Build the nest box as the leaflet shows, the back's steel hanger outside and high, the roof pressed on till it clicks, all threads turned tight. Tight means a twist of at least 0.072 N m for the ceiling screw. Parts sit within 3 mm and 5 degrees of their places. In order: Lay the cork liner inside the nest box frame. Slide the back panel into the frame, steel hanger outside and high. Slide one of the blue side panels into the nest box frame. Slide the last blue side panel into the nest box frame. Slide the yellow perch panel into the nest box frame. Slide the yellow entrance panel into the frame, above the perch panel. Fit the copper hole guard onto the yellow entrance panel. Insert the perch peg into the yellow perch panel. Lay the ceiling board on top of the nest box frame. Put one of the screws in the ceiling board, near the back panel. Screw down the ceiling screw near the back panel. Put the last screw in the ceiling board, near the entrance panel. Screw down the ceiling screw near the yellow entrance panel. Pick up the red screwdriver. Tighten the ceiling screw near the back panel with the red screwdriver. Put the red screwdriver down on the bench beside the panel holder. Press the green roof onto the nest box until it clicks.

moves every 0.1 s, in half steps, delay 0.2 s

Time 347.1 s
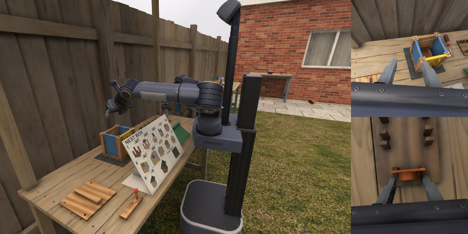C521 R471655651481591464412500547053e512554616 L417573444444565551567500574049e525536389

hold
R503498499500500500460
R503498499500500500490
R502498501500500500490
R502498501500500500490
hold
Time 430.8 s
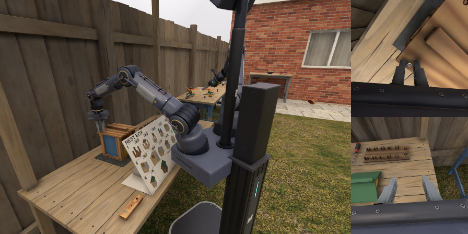C521 R560573608432564535546500589050e591494521 L379616487501600500598499519015e442526452

hold
hold
hold
hold
hold
L501498498500508500500
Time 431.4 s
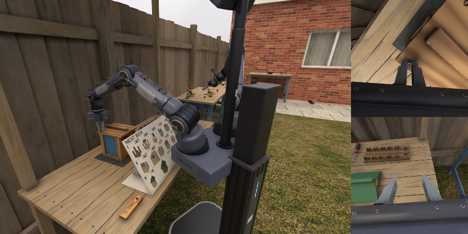C521 R560573608432564535546500589050e591494521 L379616487501600500598499519008e442526452

L501498498500544500500
L501498498502582501500
L501498498502600501500
L501498498502602501500
L501498498500604500500
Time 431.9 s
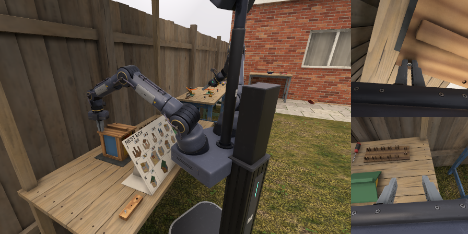C521 R560573608432564535545500589050e591494521 L379616487501600500597500477007e441526450

L501498498500604500500
L501498498502604501500e488508479
L501498498502604501500
L501498498500602500500
L501498498500606500500
